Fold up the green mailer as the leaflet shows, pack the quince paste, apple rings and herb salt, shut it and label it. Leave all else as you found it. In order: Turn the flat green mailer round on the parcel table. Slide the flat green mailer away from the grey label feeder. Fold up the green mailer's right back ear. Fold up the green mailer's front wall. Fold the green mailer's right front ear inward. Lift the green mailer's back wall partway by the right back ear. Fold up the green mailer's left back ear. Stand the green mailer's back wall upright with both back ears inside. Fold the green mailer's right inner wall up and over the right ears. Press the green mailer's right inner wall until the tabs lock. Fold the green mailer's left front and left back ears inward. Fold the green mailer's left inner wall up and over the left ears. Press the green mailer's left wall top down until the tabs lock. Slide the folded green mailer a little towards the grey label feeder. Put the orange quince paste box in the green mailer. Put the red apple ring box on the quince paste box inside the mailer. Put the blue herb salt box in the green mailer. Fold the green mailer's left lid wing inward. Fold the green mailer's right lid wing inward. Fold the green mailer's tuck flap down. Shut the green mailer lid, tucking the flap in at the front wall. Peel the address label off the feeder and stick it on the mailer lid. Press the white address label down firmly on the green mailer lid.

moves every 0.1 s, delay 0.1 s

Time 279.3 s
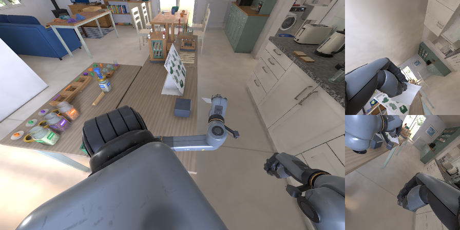C550 R596622278500600500519500598000t516541623i524552625m506550624r487551621e591599168 L563609355527557577480582446000t516458622i524448624m506445624r487449621e455618306 E556551

L509487479500529500500
Rt500502499 L509486480500529499500
L509486481500529499500e471470524
L509485482500529500500e475467525
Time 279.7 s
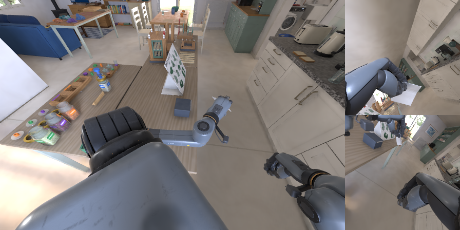C550 R596622278500600500519500598000t516541623i524552625m506550624r487551621e591599167 L568604345557558558460582459000t516458622i524448624m506445624r487449621e441607315 E556551

L509486485500528500500e480470521
L509493488500528499500e487482509
L510501491501528499500
Rt500503499 L508510495501526500500
